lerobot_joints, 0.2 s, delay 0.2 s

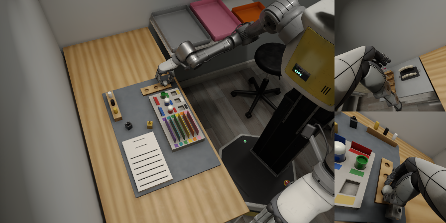R joints -27 33 10 112 18 -54 34, 357 -585 49, 3 2 -100, 86 -51 2, 19, tips 15 32 134, 26 66 136, 7 68 135, -11 44 65. L joints 72 58 -36 117 66 -103 62, 648 222 557, 0 0 -100, -100 0 0, 104, tips 9 10 133, 25 -112 135, 7 -113 135, -11 -113 131. Torso joints 868. Base. Camera 920 198 1156, -34 -46 -82, -81 59 0
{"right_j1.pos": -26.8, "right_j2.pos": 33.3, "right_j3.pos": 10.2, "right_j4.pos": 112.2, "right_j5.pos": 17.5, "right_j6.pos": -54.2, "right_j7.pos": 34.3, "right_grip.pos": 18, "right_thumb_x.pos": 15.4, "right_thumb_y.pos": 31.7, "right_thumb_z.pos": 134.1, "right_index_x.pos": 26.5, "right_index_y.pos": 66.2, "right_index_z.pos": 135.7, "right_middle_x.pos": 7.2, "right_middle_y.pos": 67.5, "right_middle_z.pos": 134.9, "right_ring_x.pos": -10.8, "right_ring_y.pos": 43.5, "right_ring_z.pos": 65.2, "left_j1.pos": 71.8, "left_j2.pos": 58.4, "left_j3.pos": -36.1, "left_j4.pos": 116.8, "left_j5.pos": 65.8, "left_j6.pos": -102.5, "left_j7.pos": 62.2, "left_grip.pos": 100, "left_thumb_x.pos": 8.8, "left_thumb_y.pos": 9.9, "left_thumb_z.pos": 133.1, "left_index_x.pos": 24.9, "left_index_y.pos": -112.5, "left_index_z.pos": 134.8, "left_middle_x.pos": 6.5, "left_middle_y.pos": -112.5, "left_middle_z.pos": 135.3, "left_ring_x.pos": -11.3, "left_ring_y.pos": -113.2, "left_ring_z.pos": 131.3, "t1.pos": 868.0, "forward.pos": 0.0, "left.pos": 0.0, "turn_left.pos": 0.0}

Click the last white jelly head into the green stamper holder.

{"right_j1.pos": -26.7, "right_j2.pos": 43.3, "right_j3.pos": 8.5, "right_j4.pos": 120.8, "right_j5.pos": 28.8, "right_j6.pos": -57.1, "right_j7.pos": 28.7, "right_grip.pos": 4, "right_thumb_x.pos": 16.2, "right_thumb_y.pos": 43.4, "right_thumb_z.pos": 131.4, "right_index_x.pos": 24.7, "right_index_y.pos": 59.7, "right_index_z.pos": 133.5, "right_middle_x.pos": 6.9, "right_middle_y.pos": 63.4, "right_middle_z.pos": 133.4, "right_ring_x.pos": -10.8, "right_ring_y.pos": 45.0, "right_ring_z.pos": 61.2, "left_j1.pos": 71.8, "left_j2.pos": 58.4, "left_j3.pos": -36.2, "left_j4.pos": 116.7, "left_j5.pos": 65.8, "left_j6.pos": -102.5, "left_j7.pos": 62.1, "left_grip.pos": 100, "left_thumb_x.pos": 8.8, "left_thumb_y.pos": 9.9, "left_thumb_z.pos": 133.1, "left_index_x.pos": 24.9, "left_index_y.pos": -112.5, "left_index_z.pos": 134.8, "left_middle_x.pos": 6.5, "left_middle_y.pos": -112.5, "left_middle_z.pos": 135.3, "left_ring_x.pos": -11.3, "left_ring_y.pos": -113.2, "left_ring_z.pos": 131.3, "t1.pos": 868.0, "forward.pos": 0.0, "left.pos": 0.0, "turn_left.pos": 0.0}
